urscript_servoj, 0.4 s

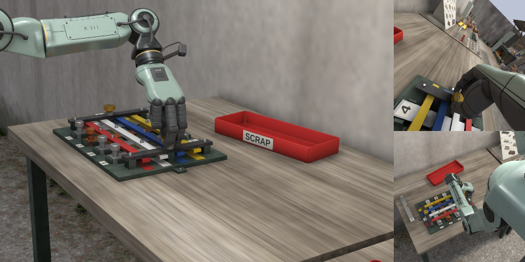R joints 14 17 77 -37 -93 88, 548 -246 56, 0 1 -100, -26 -97 -1, 22, tips 20 34 148, 31 75 150, 8 75 149, -13 49 72. Torso joints 828. Base. Camera -262 -1365 501, 59 75 -30, 78 -62 1
servoj([0.2507, 0.2922, 1.3432, -0.6409, -1.6292, 1.5422])
rq_move(207)
set_thumb([0.020, 0.034, 0.148])
set_index([0.031, 0.075, 0.150])
set_middle([0.008, 0.075, 0.149])
set_ring([-0.013, 0.049, 0.072])
set_torso([0.828])
set_base([0.000, 0.000, 0.0000])

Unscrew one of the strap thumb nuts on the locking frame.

servoj([0.2767, 0.1967, 1.4767, -0.6038, -1.4596, 1.2393])
rq_move(240)
set_thumb([0.022, 0.061, 0.139])
set_index([0.029, 0.061, 0.145])
set_middle([0.007, 0.064, 0.144])
set_ring([-0.013, 0.050, 0.069])
set_base([0.000, 0.000, -0.0006])
